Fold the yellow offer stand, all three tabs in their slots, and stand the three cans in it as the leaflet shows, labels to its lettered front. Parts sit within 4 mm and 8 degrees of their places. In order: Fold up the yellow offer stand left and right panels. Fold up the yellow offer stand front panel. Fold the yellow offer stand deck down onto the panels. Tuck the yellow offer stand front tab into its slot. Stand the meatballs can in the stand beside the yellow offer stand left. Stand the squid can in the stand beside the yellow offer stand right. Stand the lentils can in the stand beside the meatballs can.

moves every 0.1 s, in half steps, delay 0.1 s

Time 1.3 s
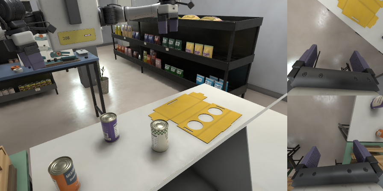C528 R404547402513599500571491430094e322528414 L529536470502600492443494418094e540513551

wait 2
R504500498498500499500
R512500494495498494500
R520500489491496492500
R526498487486496488500
R534496482484494484500
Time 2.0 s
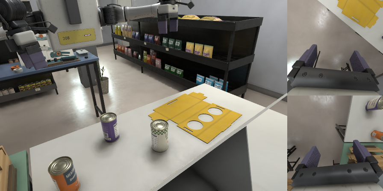C528 R407547400517598496572484432094e322528413 L529536470502600492443494418094e540513551

R540496477481490482500
R547492474475490480500
R553486473470488477500e509498497
R559478470465484473500
R565470469462482471500
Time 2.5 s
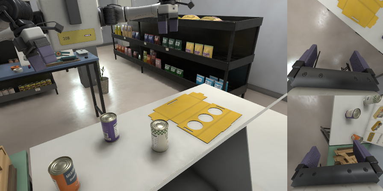C528 R421544393539588474572453449094e326529413 L529536470502600492443494418094e540513551

R570464473457478470500
R574456478451476469500
R575444484445474467500e518510498
R574434491442470467500e518508498
R575426501437466468500e521508498
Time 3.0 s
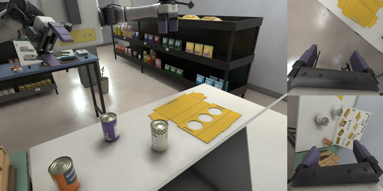C528 R441531387569555454560420495094e332532412 L529536470502600492443494418094e540513551

R573422514432466468500e521510498
R565428523430468471500e523512499
R554444528432472475500e520510499
R551458535434474479500e520512499
R549466549432472482500e522516500
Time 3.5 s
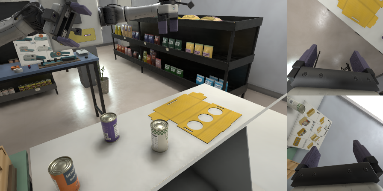C528 R456515392589510456536424554094e336534411 L529536470502600492443494418094e540513551

R546474563431468484500e522514500
R543488576429466487500e523518502
R537500587428464492500e523518502
R531502596425460492500e523514502
R522498602422458490500e519510501
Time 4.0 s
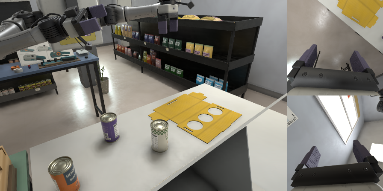C528 R469511415598479496500480598094e344538411 L529536470502600492443494418094e540513551

R512502606419458490500
R506516601419458495500
R501534593418458499500e523508502
R496552580417462504500e523506502
R494570564418466506500e520506502
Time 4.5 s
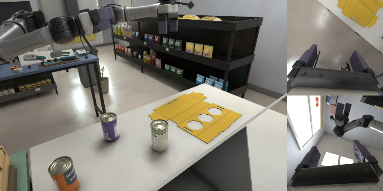C528 R470518440589493546464553577094e350540412 L529536470502600492443494418094e540513551

R491578548420468510500e523504502
R490588529421470516500e520506502
R488588511424474518500e520504502
R487586494428478520500e520502502
R487584476430484524500e520502502
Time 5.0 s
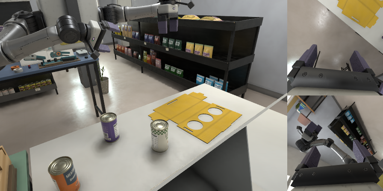C528 R467541447572543555442580513094e355541412 L529536470502600492443494418094e540513551

R485576465433488527500e520500502
R483566454437490524500e518502503
R482554449441492525500e518502503
R481546443446496526500e518502503
R479534442449500525500e513500502
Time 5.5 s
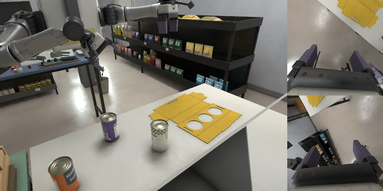C528 R463558434553582523426557466094e360542413 L529536470502600492443494418094e540513551

R480526445454502524500e515502503
R480518448460504523500e515502503
R481512450464506521500e515502503
R480504455468506519500e511502502
R483502461473506515500e509500501
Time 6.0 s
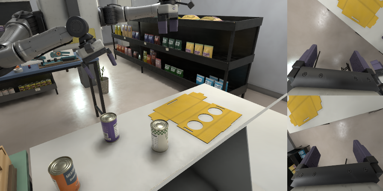C528 R457562420534593488415525453094e364543414 L529536470502600492443494418094e540513551

R486500468476506513500e509500501
R487498474480506511500e506502502
R489496478484504509500e506500502
R491498484490504508500e504500501
R494500491494504505500e504500501
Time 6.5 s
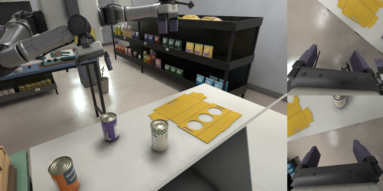C528 R454562413524593471412509454094e365543414 L529536470502600492443494418094e540513551

R498500496496502502500e500500500
Re502500501
hold
hold
hold
B503500503
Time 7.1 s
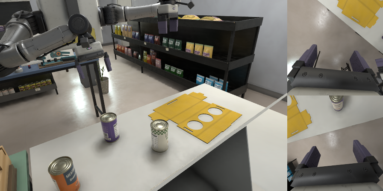C528 R453562413523592470411507455094e366543414 L529536470502600492443494418094e540513551

B514500511
B529500524
R506496492 B544500535
B553498543
B555496545
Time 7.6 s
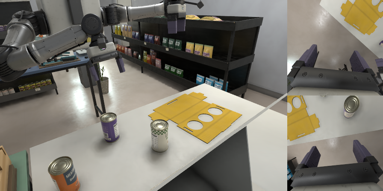C528 R475562405526592472416507446094e387543398 L545536469503600492451494413094e548513551

B551495543
B543495536
B529495525
B513497512
hold
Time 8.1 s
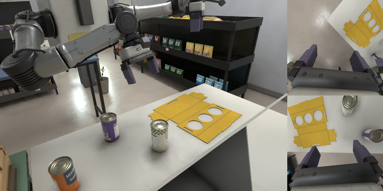C528 R500561396529592475423507437094e413543380 L561535468503600492461494408094e555513550

hold
hold
hold
hold
hold
